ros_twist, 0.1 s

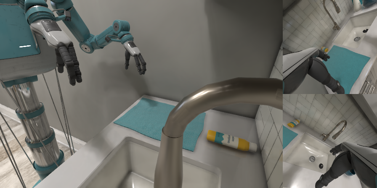R 496 79 327, 0 0 -100, 100 0 0, 96, tips 15 -12 123, 21 106 124, 4 106 125. L 346 441 228, 0 0 -100, -100 0 0, 96, tips 15 12 123, 21 -106 124, 4 -106 125. Base. Camera 938 -54 460, -66 61 -43, 68 73 -1

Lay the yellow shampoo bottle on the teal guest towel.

right_twist: {linear: {x: 0.000, y: 0.000, z: 0.000}, angular: {x: 0.00, y: 0.00, z: 0.00}}
right_gripper: {position: 0.096}
right_thumb: {thumb_x: 0.000, thumb_y: 0.000, thumb_z: 0.000}
right_index: {index_x: 0.000, index_y: 0.000, index_z: 0.000}
right_middle: {middle_x: 0.000, middle_y: 0.000, middle_z: 0.000}
left_twist: {linear: {x: 0.000, y: 0.000, z: 0.000}, angular: {x: 0.00, y: 0.00, z: 0.00}}
left_gripper: {position: 0.096}
left_thumb: {thumb_x: 0.000, thumb_y: 0.000, thumb_z: 0.000}
left_index: {index_x: 0.000, index_y: 0.000, index_z: 0.000}
left_middle: {middle_x: 0.000, middle_y: 0.000, middle_z: 0.000}
cmd_vel: {linear: {x: 0.280, y: -0.030}, angular: {z: -0.08}}
